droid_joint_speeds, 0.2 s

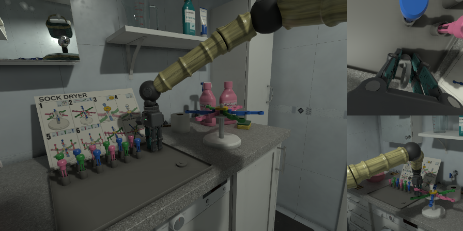R joints 105 25 47 76 115 59 -47, 895 -182 29, 1 0 -100, 100 -8 1, 27. Torso joints 753. Base. Camera 326 224 307, 71 -67 -22, -69 -72 -5

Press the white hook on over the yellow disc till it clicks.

[0.11, 0.04, 0.03, 0.06, 0.02, 0.09, 0.00, 1.00, 0.000, 0.000, 0.000, 0.00]
